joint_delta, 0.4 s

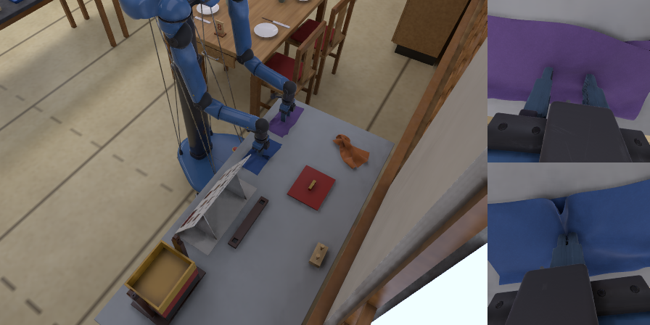R joints -12 5 81 0 -87 11, 458 -135 14, 0 0 -100, 1 -100 0, 2. L joints -8 2 88 0 -89 9, 440 165 23, 0 0 -100, 1 -100 0, 43. Torso joints 784. Base. Camera 1023 -1120 1531, -33 48 -82, 83 56 0

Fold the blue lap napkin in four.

R500496514500490500498 L500499502500499500500 B500500500
